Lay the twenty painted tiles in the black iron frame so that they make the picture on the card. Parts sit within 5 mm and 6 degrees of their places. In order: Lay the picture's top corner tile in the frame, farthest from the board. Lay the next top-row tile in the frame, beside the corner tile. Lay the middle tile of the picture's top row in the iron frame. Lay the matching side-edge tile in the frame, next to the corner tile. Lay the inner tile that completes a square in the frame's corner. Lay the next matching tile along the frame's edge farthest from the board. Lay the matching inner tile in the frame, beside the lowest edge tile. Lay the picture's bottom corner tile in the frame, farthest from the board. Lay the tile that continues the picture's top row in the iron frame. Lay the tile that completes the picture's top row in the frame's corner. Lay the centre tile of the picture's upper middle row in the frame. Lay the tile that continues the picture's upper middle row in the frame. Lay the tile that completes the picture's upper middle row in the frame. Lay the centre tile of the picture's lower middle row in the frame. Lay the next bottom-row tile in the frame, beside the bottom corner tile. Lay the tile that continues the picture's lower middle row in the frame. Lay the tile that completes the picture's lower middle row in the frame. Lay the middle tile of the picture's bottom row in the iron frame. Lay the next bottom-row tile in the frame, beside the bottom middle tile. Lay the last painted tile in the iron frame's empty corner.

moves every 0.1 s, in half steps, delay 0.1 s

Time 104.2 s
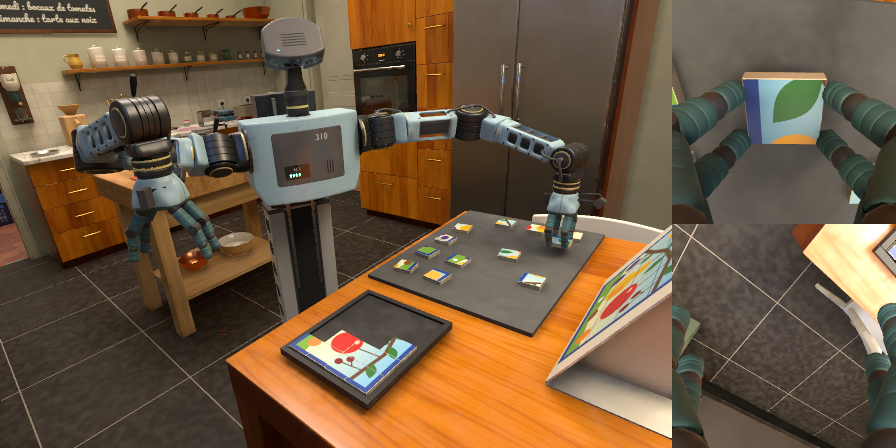C521 R424565406500600500600500493112t519434631i519566631m481566631r481434631e372527459 L641616493500600500436500423045t519531630i519470631m481469631r481530631e598544554

L410478441500534500500e498486489
L384488425500544500500e502488476
L368494414500550500500e500488462
L358496411500554502500e500488447
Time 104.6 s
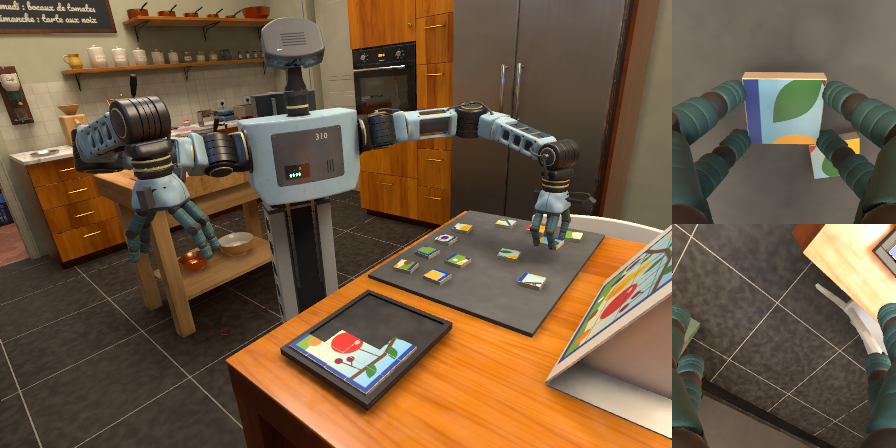C521 R424565406500600501600500493112t519434631i519566631m481566631r481434631e372527459 L628613483501600500423501436045t519531630i519470631m481469631r481530631e598542553

L355496408500556502500e498488437
L355498408500556502500e494486422
L355500408500556502500e490486413
L355500408500556502500e483488402
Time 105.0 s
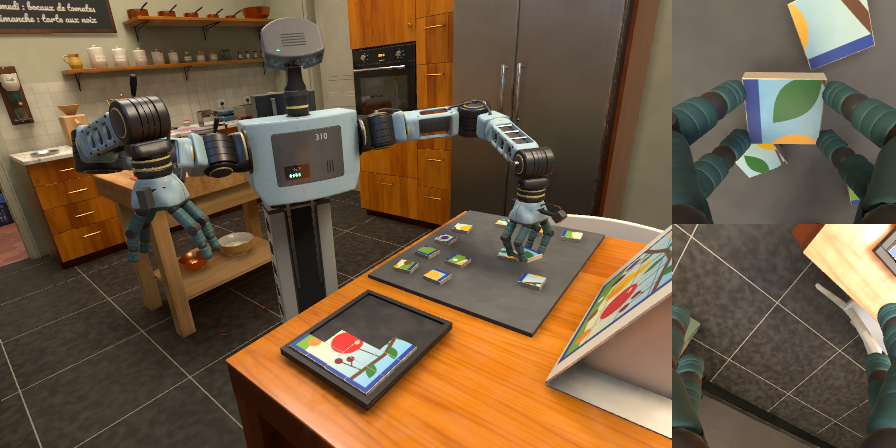C521 R424565406500600500600500493112t519434631i519566631m481566631r481434631e372527459 L606612468501600500407501462045t519531630i519470631m481469631r481530631e598540544

L355500408500556502500e476488397
L355498408500554502500e467490389
L355498408500554502500e457492386
L355498406498554502500e448494384
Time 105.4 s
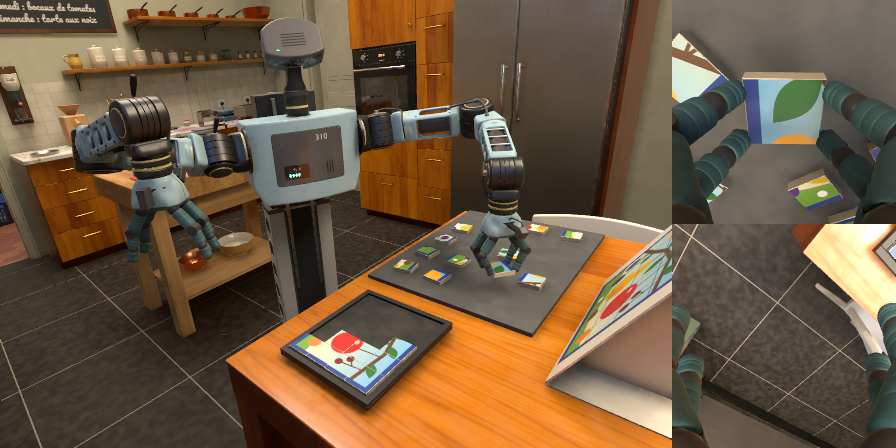C521 R424565406500600500600500493112t519434631i519566631m481566631r481434631e372527460 L584612453501600501400501491045t519531630i519470631m481469631r481530631e595537529

L355498406498556502500
L355498406498556502500
L355500408500556502500
L355500408498556502500
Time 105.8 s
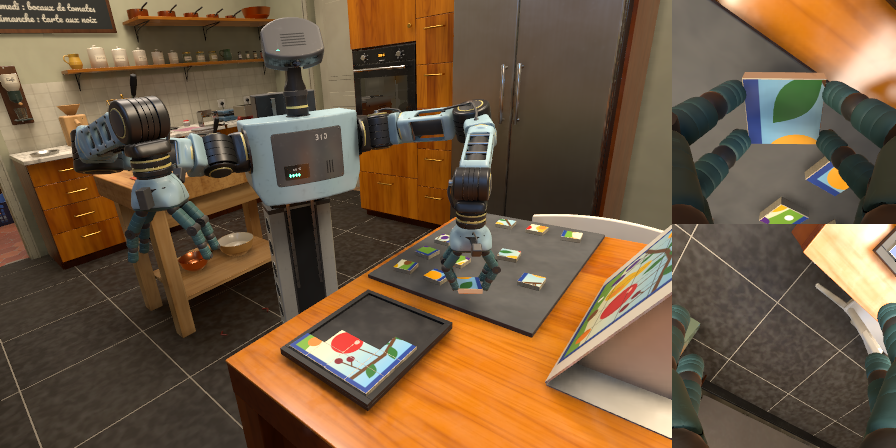C521 R424565406500600500600500493112t519434631i519566631m481566631r481434631e372527460 L561612438501600501402501521045t519531630i519470631m481469631r481530631e586537511

L355500408498556502500
L356500410498556502500
L371506419498554502500
L391514432498554502500
